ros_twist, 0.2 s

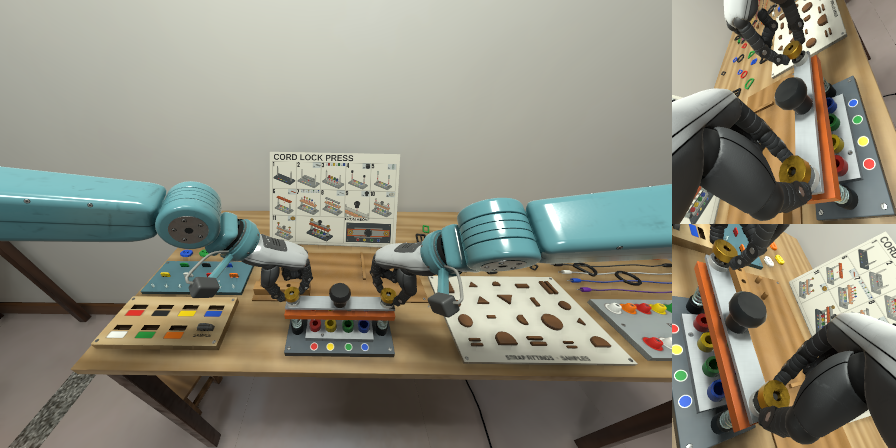R 468 -99 145, 0 1 -100, 77 63 1, 12, tips 13 27 124, 16 64 125, 6 45 63. L 471 83 144, -1 -1 -100, -42 91 0, 12, tips 15 -27 124, 15 -64 125, 7 -45 63. Base. Head 0 35. Camera 199 0 497, 81 0 -58, 0 -100 0

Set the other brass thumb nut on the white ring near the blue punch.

right_twist: {linear: {x: 0.001, y: -0.003, z: -0.002}, angular: {x: -0.01, y: 0.01, z: -1.42}}
right_gripper: {position: 0.000}
right_thumb: {thumb_x: 0.000, thumb_y: 0.000, thumb_z: 0.000}
right_index: {index_x: 0.000, index_y: 0.000, index_z: 0.000}
right_middle: {middle_x: 0.000, middle_y: 0.000, middle_z: 0.000}
left_twist: {linear: {x: 0.000, y: -0.002, z: -0.004}, angular: {x: -0.01, y: -0.01, z: -1.39}}
left_gripper: {position: 0.000}
left_thumb: {thumb_x: 0.000, thumb_y: 0.000, thumb_z: 0.000}
left_index: {index_x: 0.000, index_y: 0.000, index_z: 0.000}
left_middle: {middle_x: 0.000, middle_y: 0.000, middle_z: 0.000}
cmd_vel: {linear: {x: 0.000, y: 0.000}, angular: {z: 0.00}}
head: {pan: 0.00, tilt: 0.00}
